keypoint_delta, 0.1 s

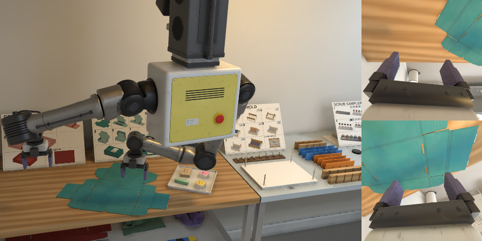R -171 859 1575, 0 100 0, 99 0 -13, 94. L -580 777 1489, 2 100 5, 99 -3 16, 94. Base. Camera 985, 2 34 94, 100 -5 0

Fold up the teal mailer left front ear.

R500500500 L520544520501503478498499509 B500500500
